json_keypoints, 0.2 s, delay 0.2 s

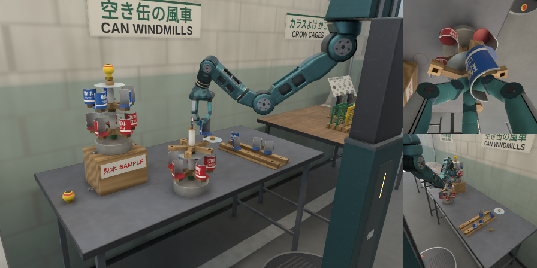R 428 383 287, -20 17 -97, -96 16 23, 0, tips 0 -8 152, 9 5 152, -6 3 152. Base. Camera -562 1093 643, 77 -56 -32, -58 -81 2
{"arm": {"points": [452.1, 362.8, 402.5, 437.7, 381.5, 284.4, 418.5, 384.7, 289.0], "thumb": [0.0, -7.7, 151.6], "index": [8.5, 4.9, 151.9], "middle": [-5.9, 3.4, 151.8]}, "base": [0.0, 0.0, 0.000]}

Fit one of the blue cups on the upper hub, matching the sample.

{"arm": {"points": [451.8, 366.6, 391.7, 438.7, 381.6, 272.9, 419.6, 385.7, 277.2], "thumb": [0.0, 0.4, 147.5], "index": [-5.5, -4.1, 142.9], "middle": [4.1, -3.6, 144.8]}, "base": [0.2, 0.0, 0.000]}
